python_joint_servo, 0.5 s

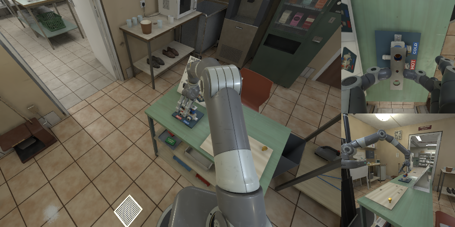R joints -22 55 -5 70 -11 65 -157, 705 222 123, -1 1 -100, -90 44 2, 24, tips 0 -26 159, 30 95 176, 0 21 161, -30 95 176. Torso joints 874. Base. Camera 14 176 878, 61 16 -78, 25 -97 0
arm.servo_j([-0.380, 0.957, -0.095, 1.224, -0.196, 1.142, -2.735])
arm.gripper.move(0.024)
arm.move_thumb(0.000, -0.026, 0.159)
arm.move_index(0.030, 0.095, 0.176)
arm.move_middle(0.000, 0.021, 0.161)
arm.move_ring(-0.030, 0.095, 0.176)
torso.move(0.874)
base.move(0.000, 0.000, 0.000)

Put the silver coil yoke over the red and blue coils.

arm.servo_j([-0.375, 0.985, -0.087, 1.227, -0.187, 1.103, -2.722])
arm.gripper.move(0.009)
arm.move_thumb(0.000, -0.020, 0.156)
arm.move_middle(0.000, 0.011, 0.156)
arm.move_ring(-0.030, 0.095, 0.177)
